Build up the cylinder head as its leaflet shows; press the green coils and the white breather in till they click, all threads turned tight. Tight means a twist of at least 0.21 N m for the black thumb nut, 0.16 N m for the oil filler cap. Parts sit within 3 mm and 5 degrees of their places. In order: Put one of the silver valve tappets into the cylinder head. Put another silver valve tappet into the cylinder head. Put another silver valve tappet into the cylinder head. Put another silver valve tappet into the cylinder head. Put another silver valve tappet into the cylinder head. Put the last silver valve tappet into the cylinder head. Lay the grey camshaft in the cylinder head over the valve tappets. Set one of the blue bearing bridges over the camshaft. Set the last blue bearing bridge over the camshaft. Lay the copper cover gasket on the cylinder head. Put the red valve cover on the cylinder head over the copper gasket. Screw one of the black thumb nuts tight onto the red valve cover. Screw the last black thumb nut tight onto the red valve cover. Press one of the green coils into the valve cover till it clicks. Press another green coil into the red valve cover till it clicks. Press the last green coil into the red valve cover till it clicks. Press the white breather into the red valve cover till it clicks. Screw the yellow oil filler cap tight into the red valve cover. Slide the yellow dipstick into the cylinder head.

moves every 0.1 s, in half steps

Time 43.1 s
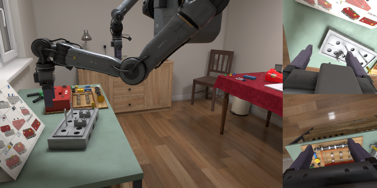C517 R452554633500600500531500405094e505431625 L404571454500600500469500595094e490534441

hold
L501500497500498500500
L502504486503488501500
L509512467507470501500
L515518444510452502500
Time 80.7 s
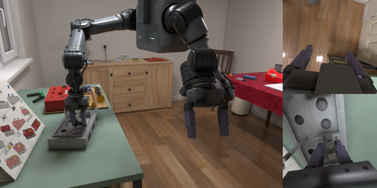C517 R424604475500600500600500504037e416500539 L543569382505589456405491470094e581563469

R493406527499516498500e465448539
R486414547502518499500e464438549
R481432565502518499500e463436562 Le502500499
R476454585501518498500e461454579
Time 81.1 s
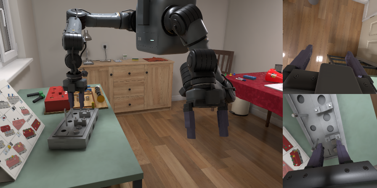C517 R421585485500600500600500491037e408487551 L543569382505589456405491470094e581564468

R470474595500518500503
R470500603500520500500
R470508603500520500505
R470516603502518499500e480502595
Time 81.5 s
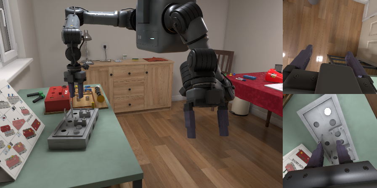C517 R414583507500600500597500476041e400485573 L543569382505590456405491470094e581563469

R470520602501518498500
R470522602499520498500
R470524603500520500504
R470522602500518500500
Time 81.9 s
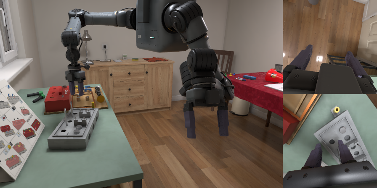C517 R407587530500600500592500462046e398487595 L543569382505590456405491470094e581562469

R470522602502518499500e513502594
R470522602502518499500e518500595
R470520602500520500500e526506595
R470520602500520500500e532508593
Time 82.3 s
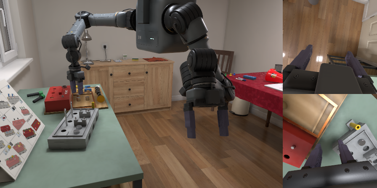C517 R401592550501600500587500451046e402488617 L543569382505590456405491470094e581563469

R468522602500518500500e536508586
R470522602501518502500
R470522602501520502500
R470522602500520500500
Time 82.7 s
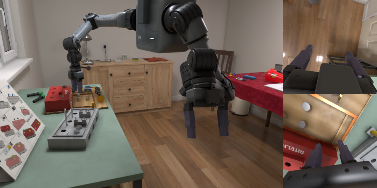C517 R393597575500600500577500437046e411490636 L543569382505590456405491470094e581563469

R469522600500518500500
R473530590500518500500
R477538577500516500500
R485542550
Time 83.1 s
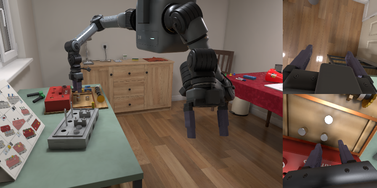C517 R387604596501600500568499427046e420492647 L543569382505590456405491470094e581563469

R492540523
R497524505
hold
hold
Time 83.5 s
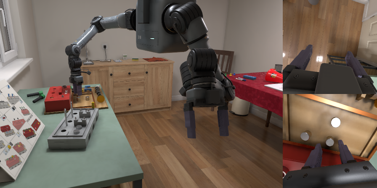C517 R386609599500600500568500426046e419494646 L543569382505589456405491470094e581563469

R502516499
R501532498502502501500
R501534498
R498528499500500500500
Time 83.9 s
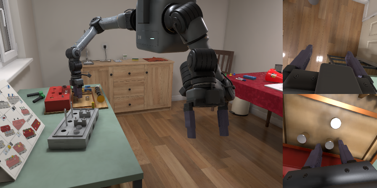C517 R386615598500600501567501426046e418496644 L543569382506589456405491470094e581563469

R499516502
hold
hold
R500500500500500500493
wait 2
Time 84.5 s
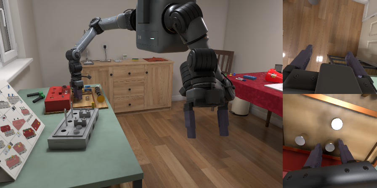C517 R386617599500600501567500426046e417497643 L543569382505590456405491470094e581563469

hold
hold
R502500499500500500493
hold
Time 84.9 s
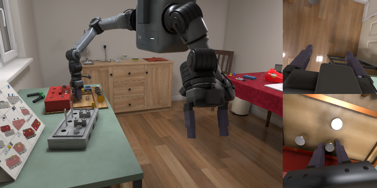C517 R386617598500600501567500426032e417497643 L543569382505590456405491470094e581563469

R500500500500500500493
hold
R500500500500500500493
hold
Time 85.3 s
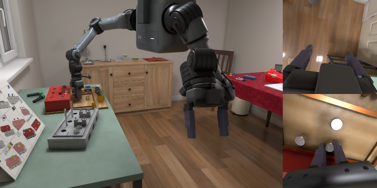C517 R386617598500600501567500426025e417497643 L543569382505590456405491470094e581563469

R500500500500500500493
R500500500500500500504
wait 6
R499474498
R502450491
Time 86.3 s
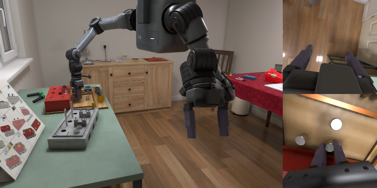C517 R387616598500600501567500426025e418496644 L543569382505590456405491470094e581563469

R508440475500494500500
R516442452500486500500
R524450427500482500500
R528460412500480500500
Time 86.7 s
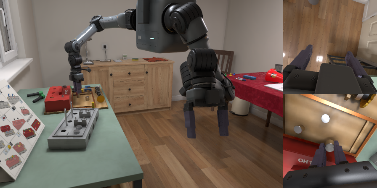C517 R390602588500600500574500432025e417493644 L543569382505590456405491470094e581563469

R532470404500478500500e457490441
R533476400499478498500e455492433
R533480400499478498500e455492425
R533482402500478500500
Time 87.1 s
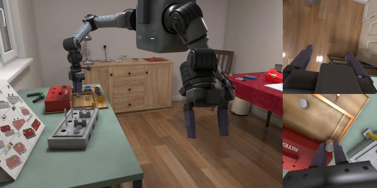C517 R397596566500600500584500446025e407491629 L543569382506590456405491470094e581563469

R533480402500480500500
R533480402500480500500
R533482400500478500500
R533482400499478498500e477490401
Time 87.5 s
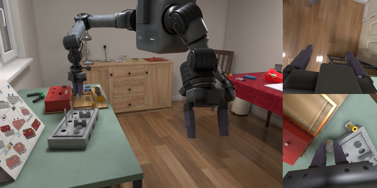C517 R405592544500600501592501460025e400491609 L543569382506589456405491470094e581563468

R533480400499480498500
R531480402500478500500
R533482402500478500500
R535484399498480501500
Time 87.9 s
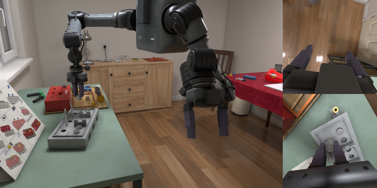C517 R412588522500600501597500476025e398489587 L543569382506589456405491470094e581563468

R533490400498480501500e510492400
R533498402500478500500
R530514405500478500500
R528532414500480500500
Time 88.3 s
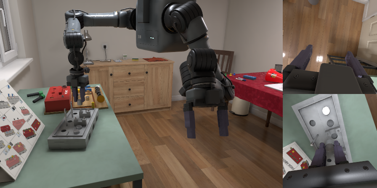C517 R419588500500600501600500492025e402490564 L543569382506590456405491470094e581562469

R523548434498482501500
R515562455498484501500
R506564478
R502554491498496501500
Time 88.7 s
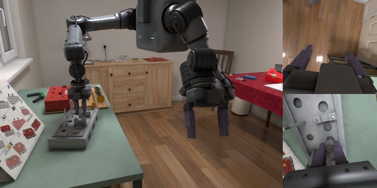C517 R423600489500600500600500503025e407498552 L543569382506589456405491470094e581562469

R500530500
hold
hold
hold
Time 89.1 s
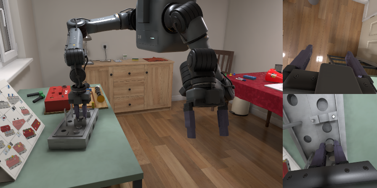C517 R423604489500600500600500504025e408500552 L543569382505590456405491470094e581562469

R500512500e502500493
R500524500502500499500
R500526500
R498522501
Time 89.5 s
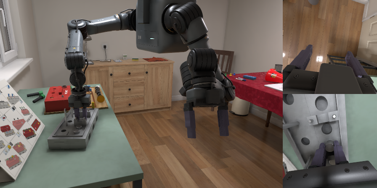C517 R423609489500600501600500504025e409502550 L543569382505589456405491470094e581563469

R500514500
R500504500
hold
hold
R500502500501500502511
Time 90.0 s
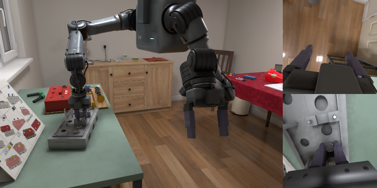C517 R423610489500600501600500504025e409503550 L543569382505590456405491470094e581563469

hold
hold
hold
hold
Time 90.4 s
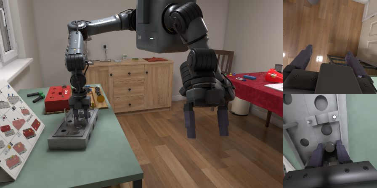C517 R423610489499600501600501504036e409503550 L543569382505590456405491470094e581563469

hold
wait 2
R501474502
R499448504500502500500
R495440520500508500500
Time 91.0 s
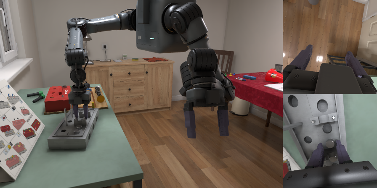C517 R423603490499600501600501503036e408500551 L543569382505590456405491470094e581563469

R492444539499512498500
R488456563499516498500e470468564
R483468581500520500500
R482482594500520500500
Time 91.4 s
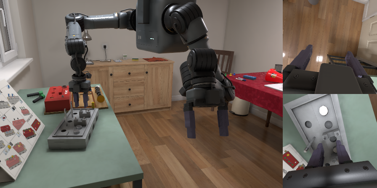C517 R420594505500600500599500489036e402493566 L543569382505590456405491470094e581563469

R482494600502522499504
R480502601502522499500
R480508601500522500507e491496598
R482510602500522500500
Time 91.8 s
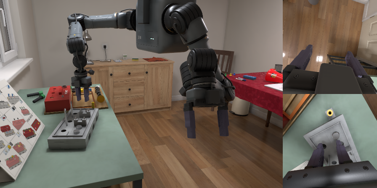C517 R416594525500600500597501475036e398493588 L543569382505590456405491470094e581563469

R482510600500520500509
R480510601500520500500
R480510601500522500500
R480510601502522499500e525496601
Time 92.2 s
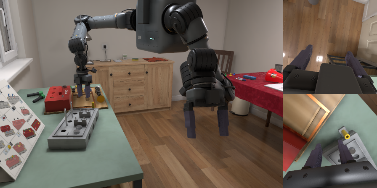C517 R411597550500600500590500457045e401493612 L543569382505590456405491470094e581563469

R482510600502522499500e533494597
R479510599500522500500e541496599
R480512601500520500500e549500596
R481510598500520500500e553498587
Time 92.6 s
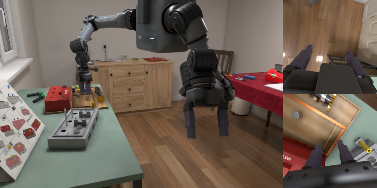C517 R407599570500600500583500445045e410493634 L543569382505590456405491470094e581563469

R481510598500522500500
R479510599500522500500
R481512598500522500500
R482520588500520500500
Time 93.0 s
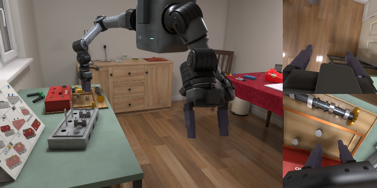C517 R402602595500600500571500430045e424493651 L543569382505590456405491470094e581563469

R486530570500516500500
R491536542
R497536519
R497522505
